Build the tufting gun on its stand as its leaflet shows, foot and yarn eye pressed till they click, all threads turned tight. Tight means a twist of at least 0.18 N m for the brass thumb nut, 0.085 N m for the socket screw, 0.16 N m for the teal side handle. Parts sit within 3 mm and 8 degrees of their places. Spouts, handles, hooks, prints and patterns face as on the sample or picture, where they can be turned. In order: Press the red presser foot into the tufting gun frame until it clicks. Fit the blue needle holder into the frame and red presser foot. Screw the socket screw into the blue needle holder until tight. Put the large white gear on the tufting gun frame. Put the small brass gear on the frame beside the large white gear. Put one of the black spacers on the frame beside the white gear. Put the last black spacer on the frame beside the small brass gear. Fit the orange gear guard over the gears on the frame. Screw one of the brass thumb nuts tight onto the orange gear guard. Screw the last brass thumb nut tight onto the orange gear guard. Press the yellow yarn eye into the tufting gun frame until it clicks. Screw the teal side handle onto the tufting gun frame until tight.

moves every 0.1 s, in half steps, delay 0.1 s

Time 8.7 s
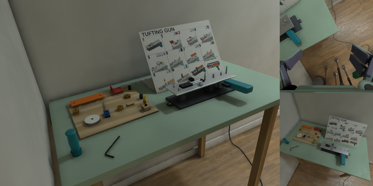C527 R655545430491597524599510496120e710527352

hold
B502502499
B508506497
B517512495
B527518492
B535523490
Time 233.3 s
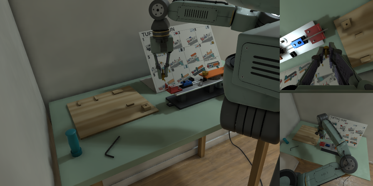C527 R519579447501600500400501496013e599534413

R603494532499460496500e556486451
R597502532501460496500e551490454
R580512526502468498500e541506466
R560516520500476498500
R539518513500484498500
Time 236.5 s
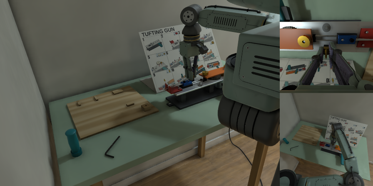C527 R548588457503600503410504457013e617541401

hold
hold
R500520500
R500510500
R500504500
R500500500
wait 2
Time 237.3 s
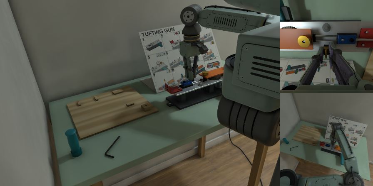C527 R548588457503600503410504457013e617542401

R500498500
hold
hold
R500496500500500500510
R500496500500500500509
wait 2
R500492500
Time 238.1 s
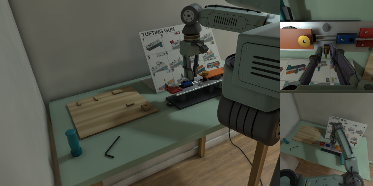C527 R548587457503600503410504457022e617542401

R500472500
R497456496500498500500e492474499
R490450492500496500500e490468500
R474450480500488500521e485470505
R449456462500478500500e478476512
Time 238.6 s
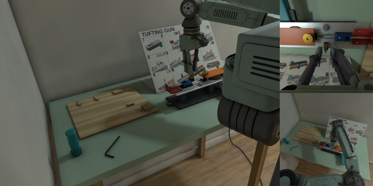C527 R548579456503600503410504456022e616537400

R425464446498470500500e471480519
R414474436498466500500e466482524
R409480433498462500500e461486529
R411486433498462500500e455488532
R409488433498462502500e449488533
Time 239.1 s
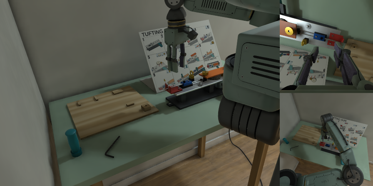C527 R529570442502600503425504434043e608532406

R409492433498464502500e443490534
R407494431498462500500e436490538
R407496431498462500500e427490537
R409500433498462502500e425490534
R407502431498462502500e416492533
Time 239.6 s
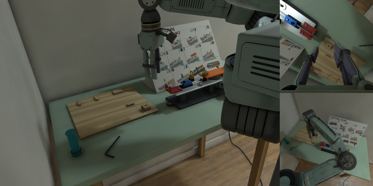C527 R505568424501600502452503412043e592528415

R409502431498462500500e410492530
R409504431498462500500e405494525
R407506431498462502500e402494519
R407508433498462502500e399498516
R409510433500462500500e394498511
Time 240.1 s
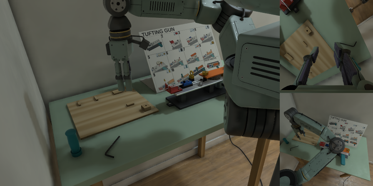C527 R481569405500600502485502401043e567526422

R409514431500462500500e391500503
R409518431498462502500e394506496
R409520435498464502500e397510492
R414524436498466500500e398514488
R416532440498466500500e403516483
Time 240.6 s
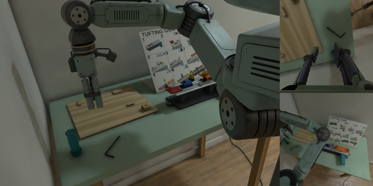C527 R456573387500600501520501402043e538526422

R428536448500470502500
R449536462500478502500
R470532477498488502500
R484526489498494502500
R493518495
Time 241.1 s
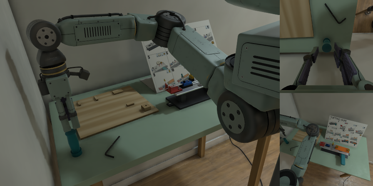C527 R440581374500600500542500409043e519531418

R496514499
R498508500
hold
hold
hold
R500518502
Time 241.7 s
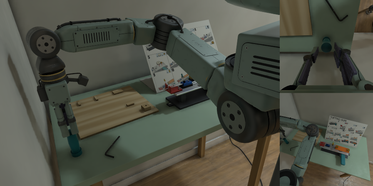C527 R439585374500600500543500410043e518533418

R500534502
R502542500e501512504
R502534500e498510502
R500518500
R500506500
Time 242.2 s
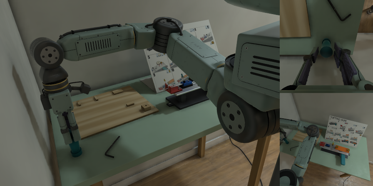C527 R440592374500600500543500410043e518536419

hold
R500500500500500500460
R500500500500500500460
R500502500500500500460
hold
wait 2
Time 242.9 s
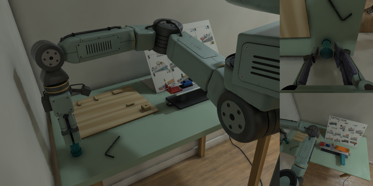C527 R439593374500600500543500410042e518536419

R500500500500500500463
hold
hold
hold
hold
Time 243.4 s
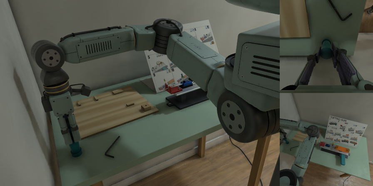C527 R439593374500600500543500410030e518536419

hold
hold
hold
R511486504
R521472506
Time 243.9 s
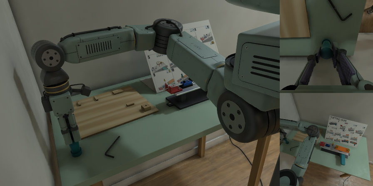C527 R439593374500600500543500410029e518536419

R524452510500496500500
R527436514500492500500e526470499
R545428526500486498500e548468506
R566432539500478498500e568480514
R582442550500472500500e587492519
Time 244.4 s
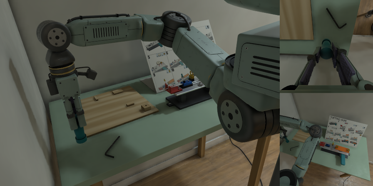C527 R447580377500600500548500412029e526531420

R591454555500470500500e595504520
R595464556502468498500e595512518
R596472558502468498500e603502508
R598478560500468498500e613494498
R598480558500468498500e616488488
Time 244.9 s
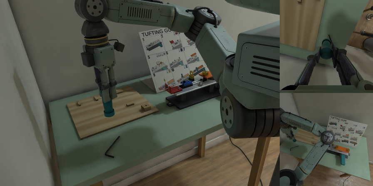C527 R470568392499600501570501428029e551531425

R598482558500466498500e613494482
R598486560500466498500e611494474
R600490561500468498500e612498468
R600490561502468500500e610496458
R600494559502466500500e603494449
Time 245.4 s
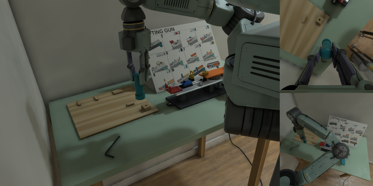C527 R496564408499600500588500452029e581530420

R600496559500466498500e594496447
R600496559500468498500e589494442
R596498558500468500500e577494442
R598502560502466500500e571502443
R598506560502466498500e560504447
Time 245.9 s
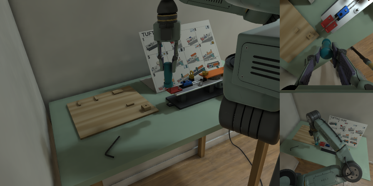C527 R522563423499600500598501480029e607529406

R598510560502466498500e554504448
R593510557500468500500e544494448
R584514552500472500500e535502459
R566516539502478500500e524514477
R546516528502484498500e517504481
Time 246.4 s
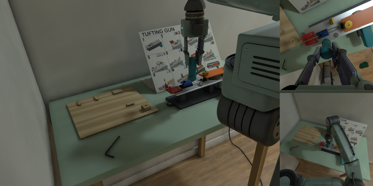C527 R546565439499600499600501508029e620530393

R532514519502488498500e509488480
R518512511e505488485
R511510506500496500500e505498493
R505510503
R502508502
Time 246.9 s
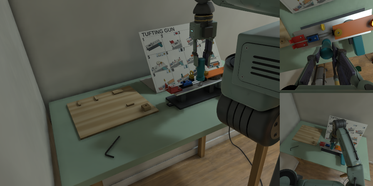C527 R554569444500600500598500518029e623530389

hold
hold
hold
R498502500
R498504500
R498508500
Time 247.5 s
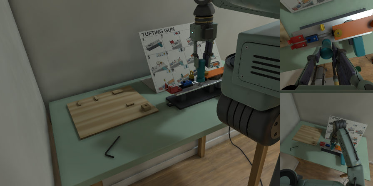C527 R555570444500600500598500518029e623531389

R500508500
R500510500
R500510500
R500510500
R500510500
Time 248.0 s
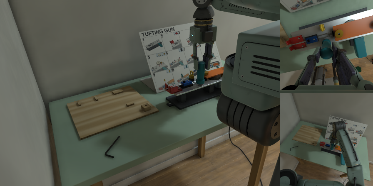C527 R555573444500600500598500518029e624532389

R500508500
hold
hold
R500504500500522500500e501488492
R498504500500548500500
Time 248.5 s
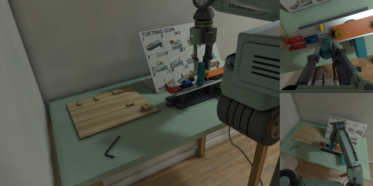C527 R555573444500600500599500517029e624533389

R498504500500576500500e495466485
R498504500500598500500
R498504500500610500500e496476489
R498504500500612500500
R498504500500612500500e500496498
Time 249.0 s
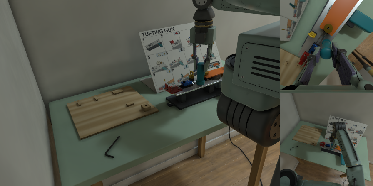C527 R555573444500600500581500442029e623526386

R498504500500610500500e500502502
R498504500500610500500e503512506
R498504500500614500500
R498504500500612500500e502506502
R498504500500612500500
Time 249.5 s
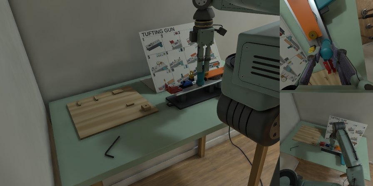C527 R555574444500600500495500400029e623525386

R498504500500610500500e500504502
R498502500500610502500
R498502500500610502500e502506502
R498502500500610500500
R498502500500610502500e500506502
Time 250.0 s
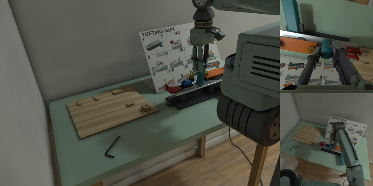C527 R555574444500600500413500450029e623525386

R498502500500610502500e502506500
R498502500500610502500e503510504
R500502500500610502500e502502500
R500500500500608502500e502502500
R500500500500610502500e499496496
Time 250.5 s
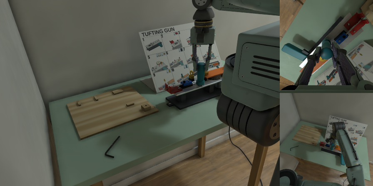C527 R555574444500600500411500546029e623525386

R498500500500610502500e502502500
R500500500500610502500e500498498
R500500500500612502500e502502500
R500500500500608500500e502508502
R500500500500586500500e503514506
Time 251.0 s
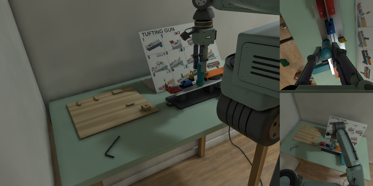C527 R555574444500600500490500600029e623525386

R500500500500566500510
R500500500500540500500
R500500500502518500500
R500502500502506500500
R500500500500502500500
